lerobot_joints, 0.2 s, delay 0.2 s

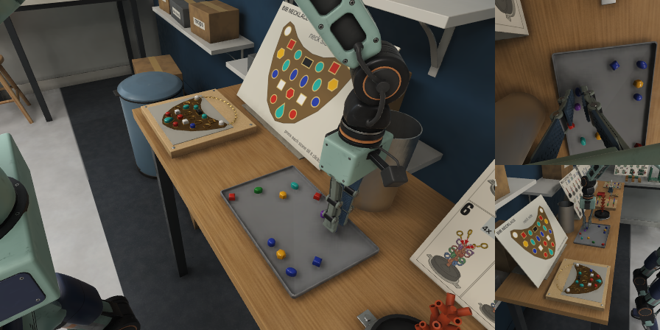R joints -7 52 -32 97 37 43 43, 533 -140 36, 0 0 -100, -100 -7 0, 16. Torso joints 400. Base. Camera 163 -380 489, 44 64 -63, 83 -56 2
{"j1.pos": -7.2, "j2.pos": 51.7, "j3.pos": -31.6, "j4.pos": 96.6, "j5.pos": 37.2, "j6.pos": 42.8, "j7.pos": 43.4, "grip.pos": 12, "t1.pos": 399.9, "forward.pos": 0.0, "left.pos": 0.0, "turn_left.pos": 0.0}

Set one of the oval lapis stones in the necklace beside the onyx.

{"j1.pos": -6.9, "j2.pos": 52.4, "j3.pos": -31.0, "j4.pos": 96.6, "j5.pos": 37.7, "j6.pos": 41.7, "j7.pos": 43.1, "grip.pos": 12, "t1.pos": 399.9, "forward.pos": 0.1, "left.pos": 0.1, "turn_left.pos": 0.0}
